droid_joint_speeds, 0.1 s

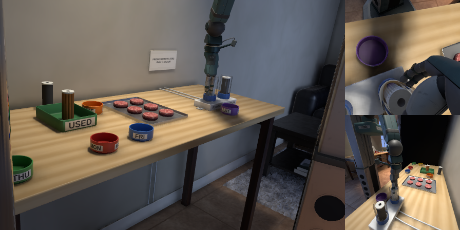R joints 48 84 68 27 -152, 412 -437 112, 15 -58 -80, -19 77 -60, 77, tips 15 0 124, 21 93 125, 4 91 125. Torso joints 965. Camera -28 836 361, 41 -86 -30, -88 -46 11

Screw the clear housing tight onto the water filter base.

[-0.03, 0.07, -0.16, 0.09, 0.67, 0.40, 0.010, 0.072, 0.000, -0.009, -0.049, 0.000, 0.000, -0.040, 0.001, 0.000]
